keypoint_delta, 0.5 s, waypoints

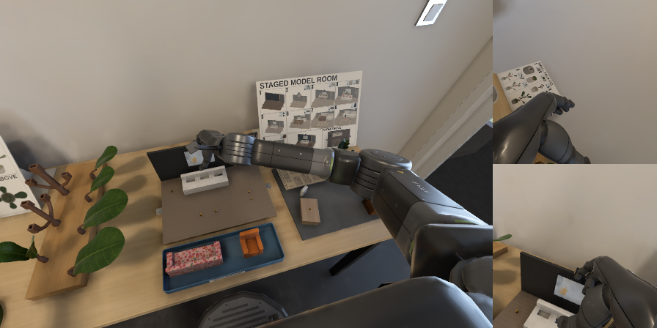R -145 507 452, -46 88 8, -27 -22 94, 45, tips 15 5 124, 15 87 125, 6 43 74, -10 40 66, -21 39 59. L -532 287 54, 35 -13 93, 94 3 -35, 96, tips 15 12 123, 21 -106 124, 4 -106 125, -13 -107 122, -28 -104 102. Base. Head -14 50. Camera 664, 0 77 64, 100 0 0

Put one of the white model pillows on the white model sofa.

R508499501496496515505504483t499511500i500489500m500500500l500500500 L500500500 B500500500
